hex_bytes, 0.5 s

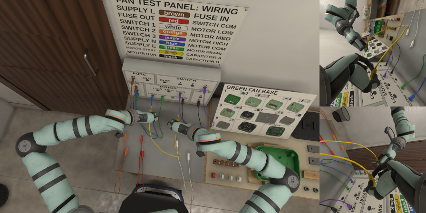R 70 860 257, -3 81 59, -97 -17 18, 1, tips 15 29 90, 17 47 91, 6 38 52. L -42 861 294, 15 82 55, -99 8 14, 1, tips 15 -29 90, 17 -48 91, 6 -38 52. Base. Camera 1146, 0 93 36, 100 0 0

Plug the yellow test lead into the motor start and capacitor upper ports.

7D8371A7A717879844FFF7F97BB8377F78398388008008008C34F0B9E8558757C3FFF8107AA7C28168487B9800800800800800800
